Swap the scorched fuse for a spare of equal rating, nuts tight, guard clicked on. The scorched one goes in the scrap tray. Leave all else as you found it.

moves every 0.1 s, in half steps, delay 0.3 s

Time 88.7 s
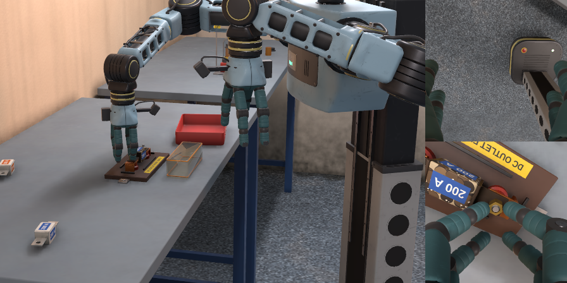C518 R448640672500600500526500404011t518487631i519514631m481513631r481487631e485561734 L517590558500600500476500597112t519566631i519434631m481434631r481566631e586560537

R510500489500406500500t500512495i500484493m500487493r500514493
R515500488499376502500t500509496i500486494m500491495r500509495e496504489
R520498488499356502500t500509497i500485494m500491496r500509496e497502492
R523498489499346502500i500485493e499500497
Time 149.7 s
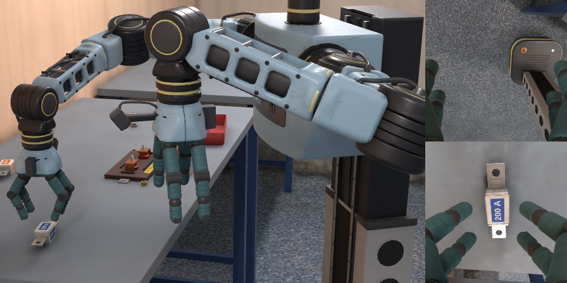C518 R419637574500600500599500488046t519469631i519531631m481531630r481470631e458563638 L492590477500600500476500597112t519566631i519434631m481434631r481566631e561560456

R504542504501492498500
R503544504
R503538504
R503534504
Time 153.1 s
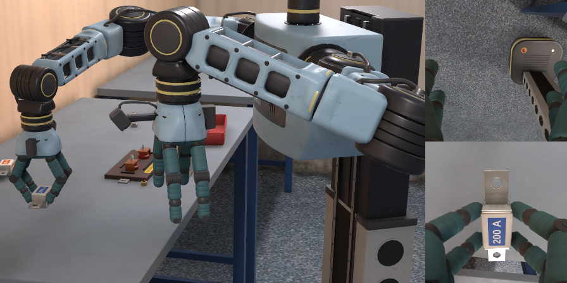C518 R419628575500600500600500492024t519480630i519521631m481521630r481480630e458558639 L492590477500600500476500597112t519566631i519434631m481434631r481566631e561560456

B483473500
B478464500
B474457500
B470451500
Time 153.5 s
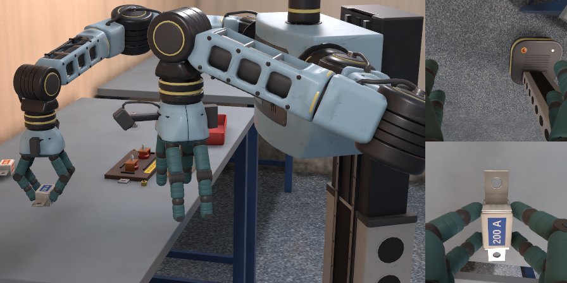C518 R421628580500600500600500492024t519480630i519521631m481521630r481480630e459558644 L493590482500600500476500597112t519566631i519434631m481434631r481566631e562560461

B468447500
B466444500
B466443499
B466444499
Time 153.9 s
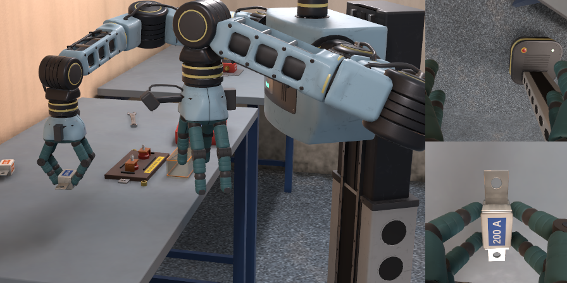C518 R428628602500600500600500492024t519480630i519521631m481521630r481480630e466558664 L500590505500600500476500597112t519566631i519434631m481434631r481566631e568560481

B467446500
B469449500
B472454500
B476461500
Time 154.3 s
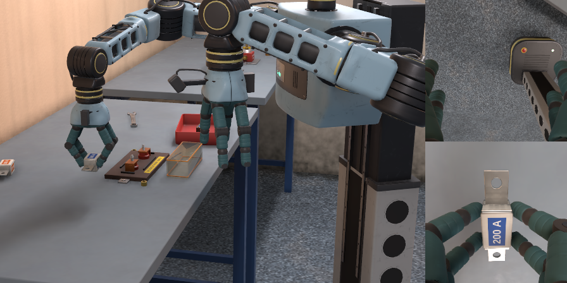C518 R436628630500600500600500492024t519480630i519521631m481521630r481480630e474558691 L509590533500600500476500597112t519566631i519434631m481434631r481566631e577560508

B481469500
B486477500
B492487500
Rt500512496i500477490m500478491
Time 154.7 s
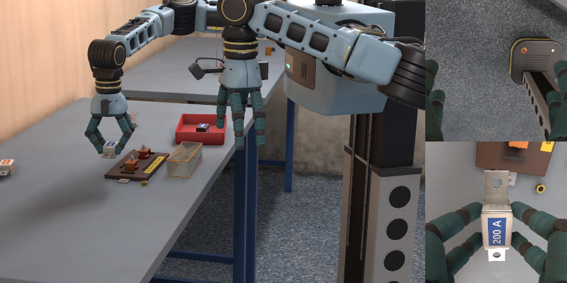C518 R443628652500600500600500492024t519480630i519521631m481521630r481480630e481558714 L516589554500600500476500597112t519566631i519434631m481434631r481566631e584560530

hold
hold
hold
hold
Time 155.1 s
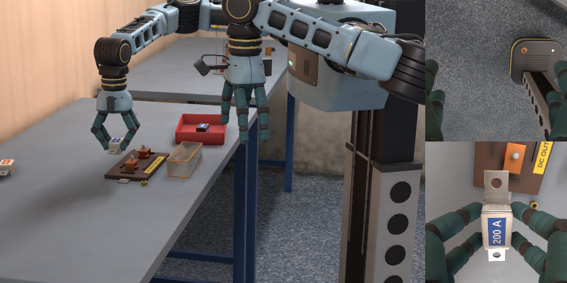C518 R445628657500600500600500492024t519480630i519521630m481521630r481480630e484558721 L517590559500600500476500597112t519566631i519434631m481434631r481566631e586560538

hold
hold
hold
R509498522500504500500
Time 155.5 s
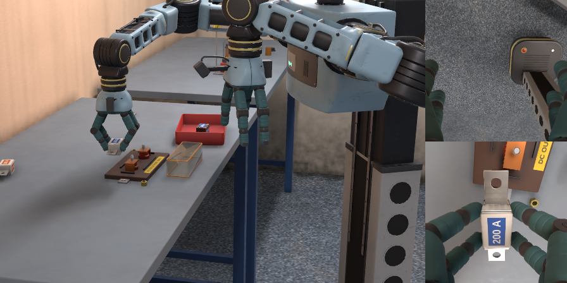C518 R445628656500600500600500492024t519480630i519521630m481521630r481480630e484558721 L517590558500600500476500597112t519566631i519434631m481434631r481566631e586560538

R519498547500506500500
R529496580500510500500
R537498599500510500500
R540502607500512500500e522492603
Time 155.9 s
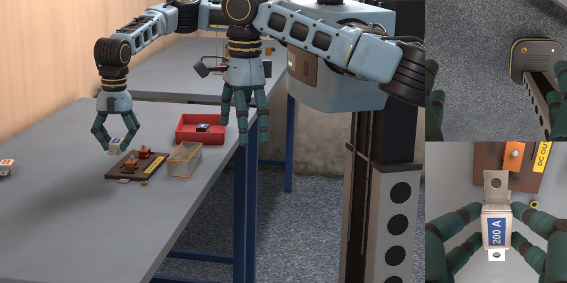C518 R445628657500600500600500491024t519480630i519521630m481521630r481480630e484558722 L517590558500600500476500597112t519566631i519434631m481434631r481566631e586560538

R541510606501512498500e527492597
R535524590501512498500
R527536570501510498500
R517542547501510498500
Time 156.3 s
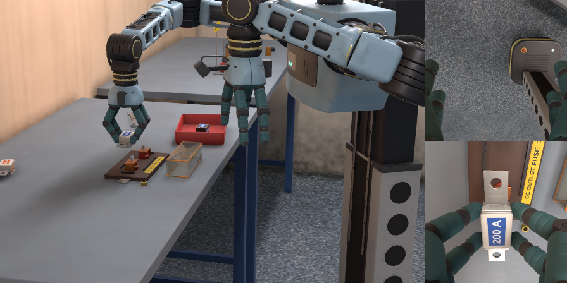C518 R450628673499600500599501485024t519480630i519521630m481521630r481480630e486556737 L517590559500600500476500597112t519566631i519434631m481434631r481566631e586560538

R512542526
R505528512500506500500
hold
hold
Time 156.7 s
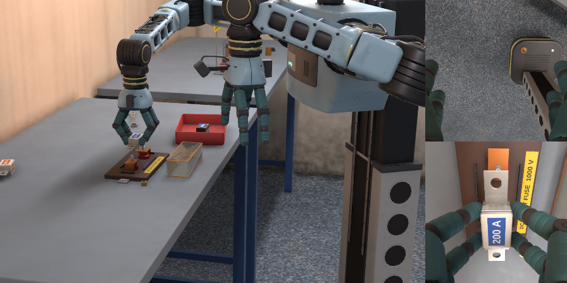C518 R454634683500600500598500479024t519480630i519521630m481521630r481480630e489557748 L517590559500600500476500597112t519566631i519434631m481434631r481566631e586560538

R504500502500500500500
hold
hold
hold
hold
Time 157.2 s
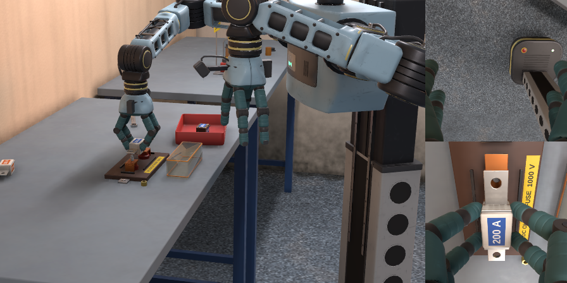C518 R455637684500600500597500478024t519480630i519521630m481521630r481480630e489559748 L517590559500600500476500597112t519566631i519434631m481434631r481566631e586560538

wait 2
R502500501
R501504503
R501510503
R501512503
R502514501
R504514502
R504514502
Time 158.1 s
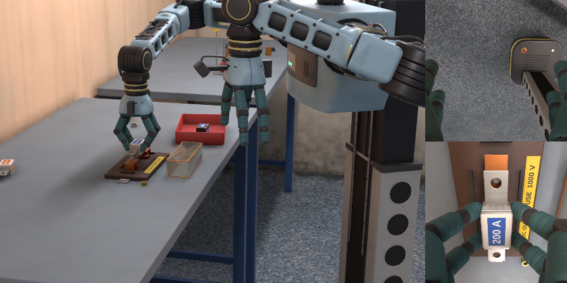C518 R455638684500600500598500478024t519480630i519521630m481521630r481480630e489559748 L517590559500600500476500597112t519566631i519434631m481434631r481566631e586560538

R502514501
R501514503
R501514503
R502510501
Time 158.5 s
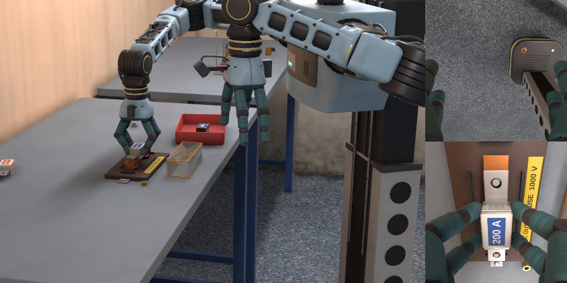C518 R455640684500600500598500478024t519480630i519520630m481520630r481480630e489560748 L517590559500600500476500597112t519566631i519434631m481434631r481566631e586560538

R504506502
hold
R502498501
hold
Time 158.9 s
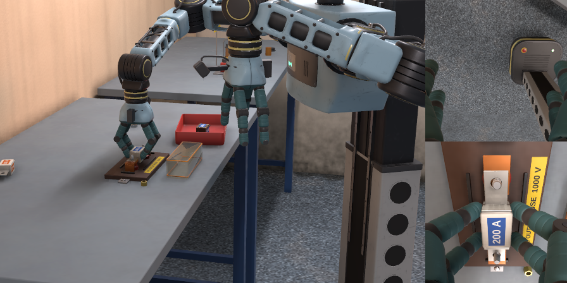C518 R454643684500600500598500478024t519480630i519520630m481520630r481480630e489561748 L517590559500600500476500597112t519566631i519434631m481434631r481566631e586560538

hold
hold
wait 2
Rt500511497i500480492m500480492r500520492
Rt500505499i500491497m500491497r500509497
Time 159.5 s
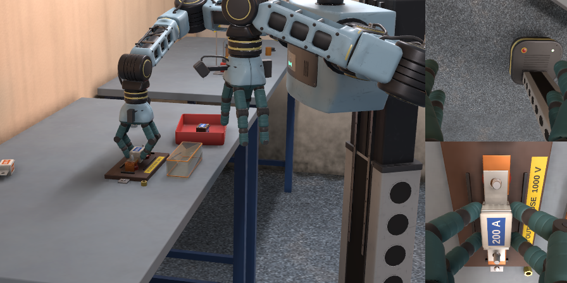C518 R455643684500600500598500478025t519480630i519520630m481520630r481480630e489561748 L517590559500600500476500597112t519566631i519434631m481434631r481566631e586560538

Rt500499500i500501500m500501500r500499500
Rt500498500i500503500m500503500r500497500
Rt500497500i500503500m500503500r500497500
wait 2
Rt500499500i500501500m500501500r500499500
Rt500498500i500502500m500502500r500498500
R504484502i500502501m500502501
R502462501
R505448476
R511446443
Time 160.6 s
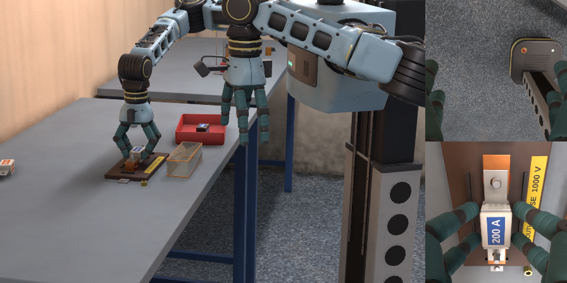C518 R455643684500600500598500478034t519475631i519525630m481525630r481475630e489561747 L517590559500600500476500597112t519566631i519434631m481434631r481566631e586560538

R516460405r500500501
R521478378e471492402
R521496369e473502390
R521510374e479508386
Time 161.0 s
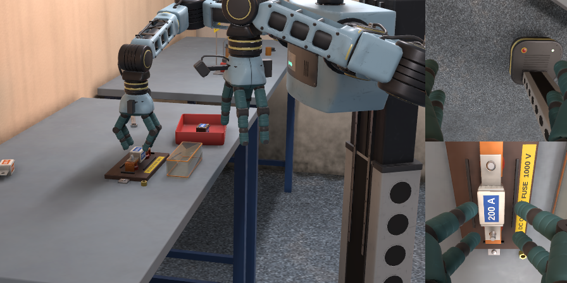C518 R455635679500600500598500478036t519474631i519526631m481526631r481474631e489559746 L517590559500600500476500597112t519566631i519434631m481434631r481566631e586560538

R520524389
R517534408
R513544435
R508548462
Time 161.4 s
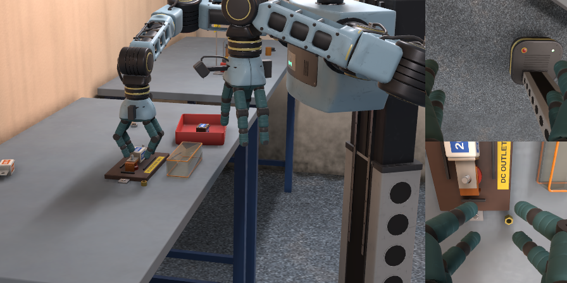C518 R458635658500600501598500478036t519474631i519526631m481526631r481474631e484559730 L517590558500600500476500597112t519566631i519434631m481434631r481566631e586560538

R505540482
hold
hold
hold
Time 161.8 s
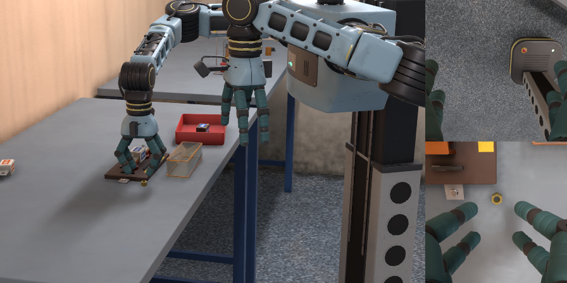C518 R460641648500600501597500478036t519474631i519526631m481526631r481474631e483563718 L517590558500600500476500597112t519566631i519434631m481434631r481566631e586560538

hold
R501510503500504500500t500504501i500494500m500495500r500506500
R501522503498506499500
R501528503497506501500t500505500m500495500
R501528503i500496499m500496499r500504499
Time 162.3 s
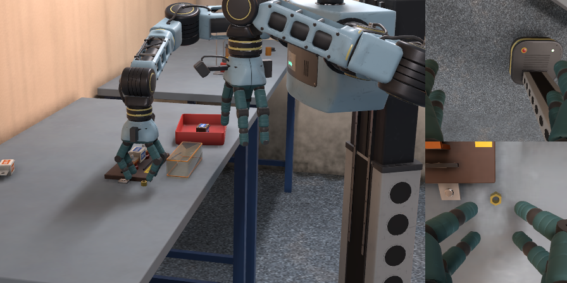C518 R460644647500600500598500478036t519474631i519526631m481526631r481474631e484565716 L517590558500600500476500597112t519566631i519434631m481434631r481566631e586560538

R501524503499504502500t500506498i500491497m500491497r500510497
R502520501500502500500t500501500i500499500m500499500r500501500
R502514501
Rr500496501
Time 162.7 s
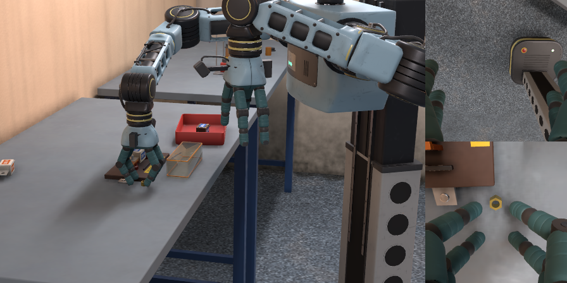C518 R460647647500600499597500475025t519479631i519520631m481521631r481480631e484567716 L517590558500600500476500597112t519566631i519434631m481434631r481566631e586560538

hold
Rr500498500
Ri500502500r500498500
hold
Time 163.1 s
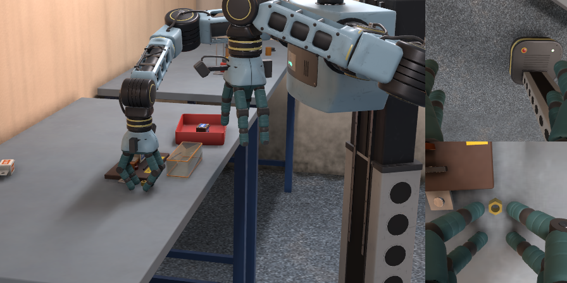C518 R460650647500600500597500474021t519481631i519518631m481519631r481482631e484569715 L517590558500600500476500597112t519566631i519434631m481434631r481566631e586560538

Rt500504500i500496500m500496500r500504500
Ri500496500
Rt500504500m500495500
Rt500504500i500496500m500495500r500504500
Rt500504500i500496500r500504500
Rt500504500i500496500m500496500r500504500
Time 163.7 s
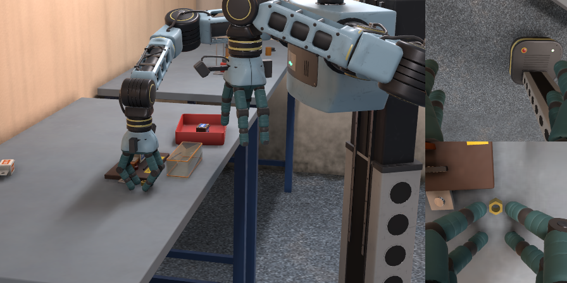C518 R460650647500600500597500474016t519484631i519516631m481517631r481484631e484569715 L517590558500600500476500597112t519566631i519434631m481434631r481566631e586560538

Rt500501500i500499500m500499500r500501500
Rt500504498i500493497m500494497r500506497
Rt500507497i500487495m500489495r500511495
Rt500509496i500484493m500486494r500513494
R503492504500492500500
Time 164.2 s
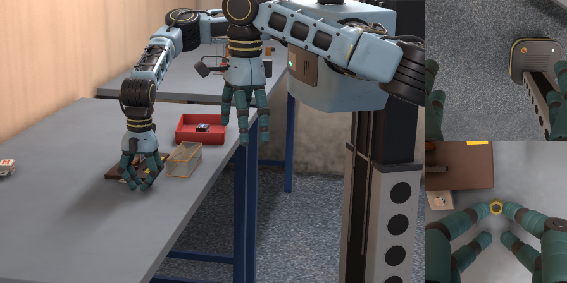C518 R460650647500600500597500474011t519487631i519514631m481512631r481488631e484569715 L517590558500600500476500597112t519566631i519434631m481434631r481566631e586560538

R504474504500480500500t500510496r500509496e499480506
R503450517500458500500e498468521
R497430537500434500500e499458542
R491426563500416500500e500462563
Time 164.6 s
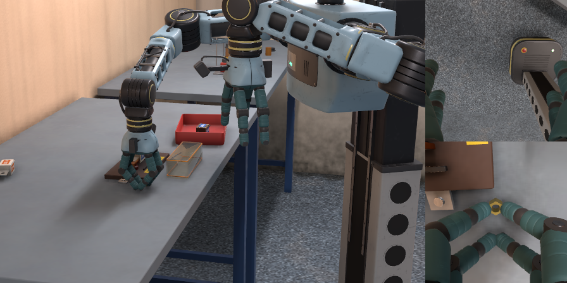C518 R460650647500600500597500475008t519488630i519512630m481506628r481494628e484569715 L517590558500600500476500597112t519566631i519434631m481434631r481566631e586560538

R483436583500408500500e504464576
R480452593500404500500
R481470591500402500500
R486486576500408500500
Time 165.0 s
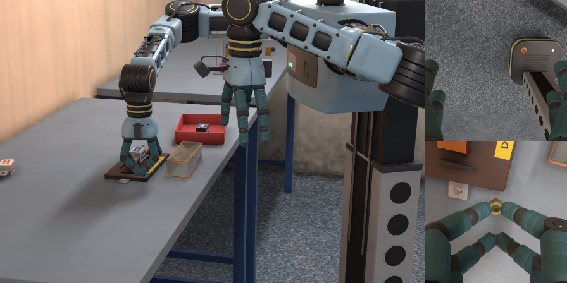C518 R460641651500600500600500506008t519488630i519512630m481506628r481494628e483563721 L517590558500600500476500597112t519566631i519434631m481434631r481566631e586560538

R491504558502420501500
R496512538502440501500
hold
hold
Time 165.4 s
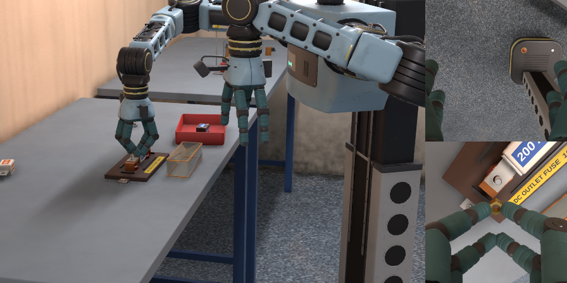C518 R456635665500600499583501556008t519488630i519512630m481506628r481494628e485560734 L517590559500600500476500597112t519566631i519434631m481434631r481566631e586560538

hold
hold
hold
hold
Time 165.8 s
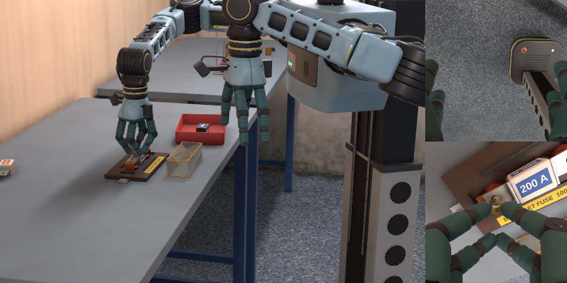C518 R456636670500600500566500575008t519488630i519512630m481506628r481494628e486561738 L517590559500600500476500597112t519566631i519434631m481434631r481566631e586560538

R504502502
R504506500
R504508500
R502510501
R502510501
R502512501
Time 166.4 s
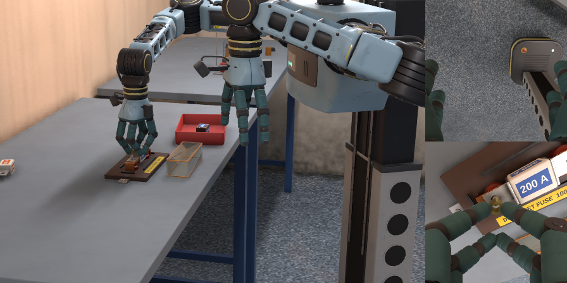C518 R456637670500600500566500575008t519488630i519512630m481506628r481494628e486561738 L517590559500600500476500597112t519566631i519434631m481434631r481566631e586560538

R502512501
R501510503
hold
hold
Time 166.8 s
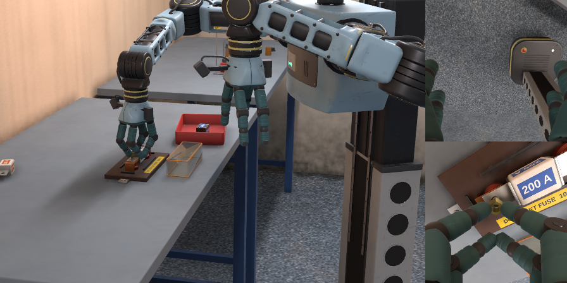C518 R456639670500600500566500575008t519488630i519512630m481506628r481494628e485562737 L517590559500600500476500597112t519566631i519434631m481434631r481566631e586560538

R502502501
hold
hold
R501500503
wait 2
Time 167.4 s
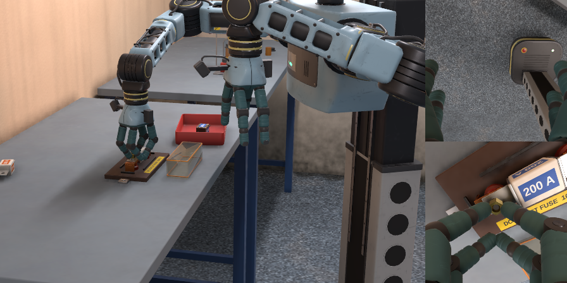C518 R456640670499600500566500575008t519488630i519512630m481506628r481494628e485563737 L517590559500600500476500597112t519566631i519434631m481434631r481566631e586560538

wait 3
R502500501499510497500
R498498499499526497500
R494498495499558497500
R490500493500588500500
R483500494500618500500e497498483
R479500496500640500500
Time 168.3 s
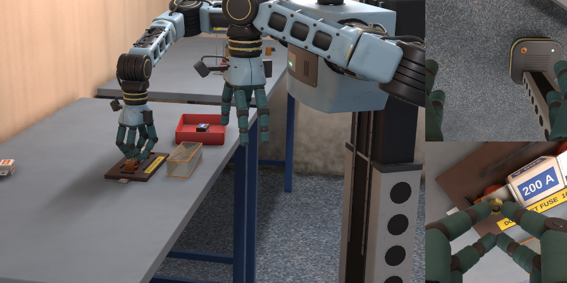C518 R456640670500600500570500572008t519488630i519512630m481506628r481494628e485563737 L517590558500600500476500597112t519566631i519434631m481434631r481566631e586560538

R478500500500652500500
R477500506500658500500
R478500512502660501500e499496493
R480500517502660501500e498498495
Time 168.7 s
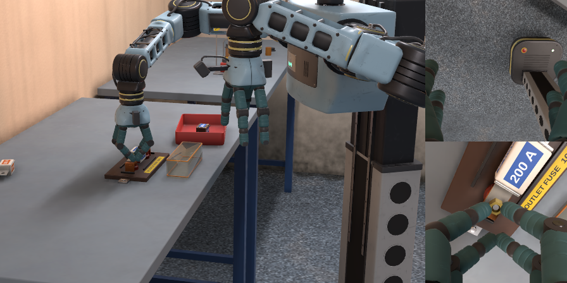C518 R453640668501600500597499522008t518488630i519512630m481506628r481494628e485563735 L517590558500600500476500597112t519566631i519434631m481434631r481566631e586560538

R485500521500660500500e498496499
R488500523500652500500e503494508
R493500519500610500500e500500504
R498500513500562500500e501500503
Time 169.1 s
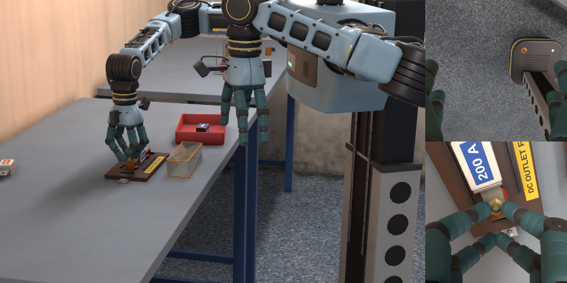C518 R449640669500600500579500439008t518488630i519512630m481506628r481494628e485563734 L517590558500600500476500597112t519566631i519434631m481434631r481566631e586560538

R502500505500526500500
hold
hold
hold
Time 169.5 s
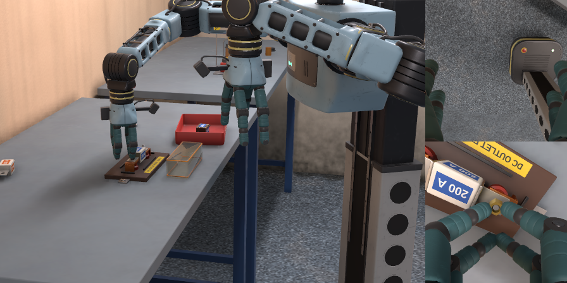C518 R447640672500600500523500403008t518488630i519512630m481506628r481494628e485562735 L517590559500600500476500597112t519566631i519434631m481434631r481566631e586560538

hold
R502500501500498500500t500504498i500492497m500496498r500504498
R503500499500490500500t500501500i500501500m500499500r500499500
R504500496500458500500t500498500i500502500m500502500r500498500
R507498490499420502500t500498500i500503500m500503500r500498500
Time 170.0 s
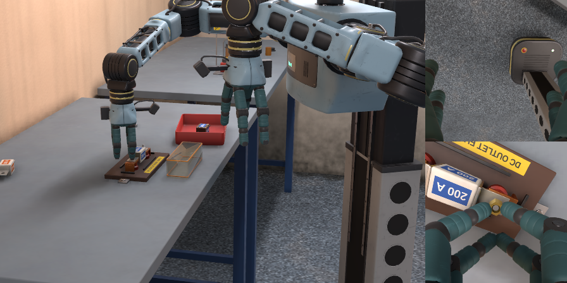C518 R447640672501600500520500402008t518488630i519512630m481506628r481494628e485562735 L517590559500600500476500597112t519566631i519434631m481434631r481566631e586560538

R512498486499384502500e496506489
R517498484499360502500r500499500e498500490
R521498486500348500500e499498493
R523498489500342500500e499504497
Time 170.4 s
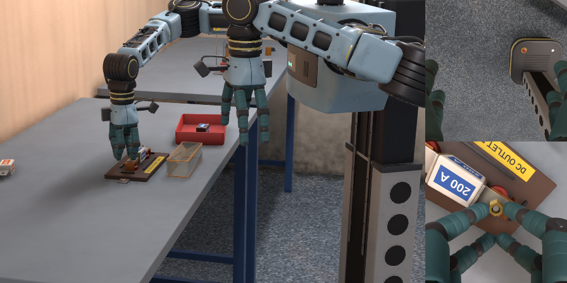C518 R448640671500600500545500411013t518485630i519515631m481508629r481492628e485563735 L517590559500600500476500597112t519566631i519434631m481434631r481566631e586560538

R525498495498340499500i500499500e501502503
R527500500498340499500i500500501m500503501r500497501e501504507
R528500507498340499500t500499501m500505502r500495502e503502513
R526498511499350502500m500505502e504498515
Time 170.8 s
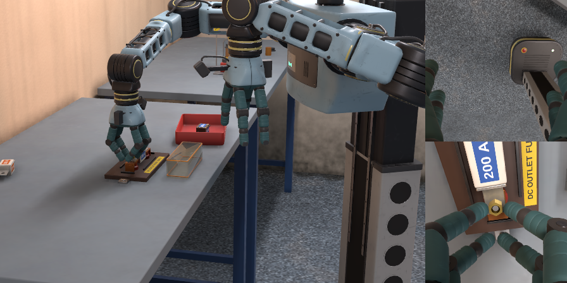C518 R451640668500600500596500474014t518485630i519515630m481509628r481491628e485563734 L517590558500600500476500597112t519566631i519434631m481434631r481566631e586560538

R517498511499390502500t500499500i500501500
R510498507500438500500m500503501r500497501
hold
R504500502500492500500
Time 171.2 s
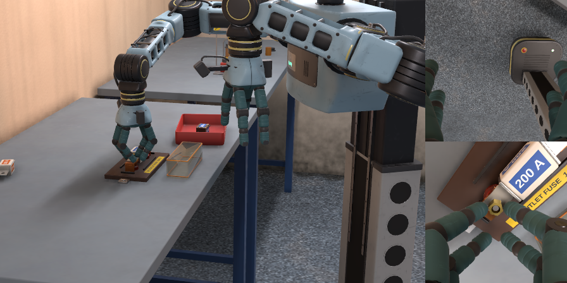C518 R455640669500600500583500556015t518484631i519515631m481513630r481487630e485563736 L517590559500600500476500597112t519566631i519434631m481434631r481566631e586560538

Ri500501500
hold
hold
Rt500504500i500495500m500496500r500504500
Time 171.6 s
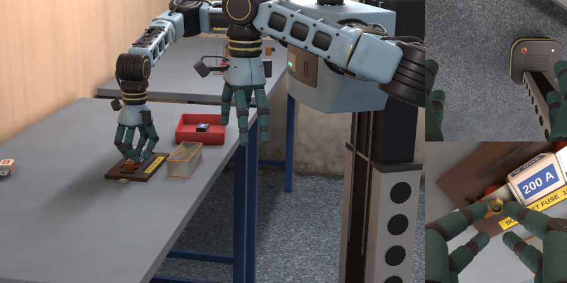C518 R456640669500600500571500570016t518484631i519516631m481515631r481485631e485563737 L517590558500600500476500597112t519566631i519434631m481434631r481566631e586560538

R500500504500502500500
R500500504500510500500m500496500r500504500
R499500502500520500500t501500500i500499500m500499500r500501500
R496498500500540500500t500503499i500493497m500495498r500505498
R493498496500564500500t500508497i500487494m500489495r500511495
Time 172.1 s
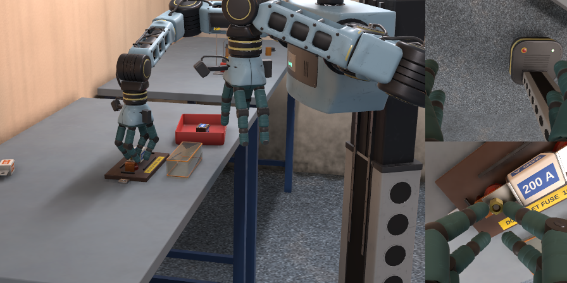C518 R456640669500600500571500570011t518486631i519514631m481513631r481487631e485563737 L517590559500600500476500597112t519566631i519434631m481434631r481566631e586560538

R487498495500598500500t500510495i500484492m500486493r500514493
R482500495500626500500t500510496i500485493e498498486
R478498500500646500500t500510496i500485494m500490496e496496485
R478498504500654500500r500509496e498496490
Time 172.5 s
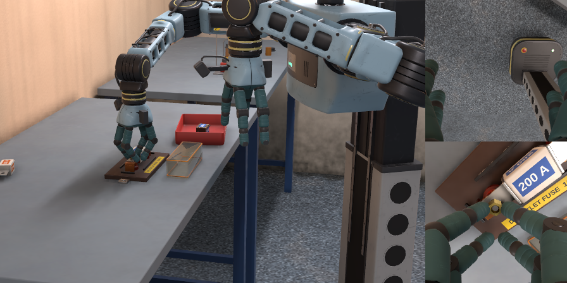C518 R455640669500600500583500556009t518487631i519512631m481508629r481492629e485563736 L517590558500600500476500597112t519566631i519434631m481434631r481566631e586560538

R478498509500658500500e499496493
R479498514500658500500i500484493
R484498519502658501500
R487498521502650501500
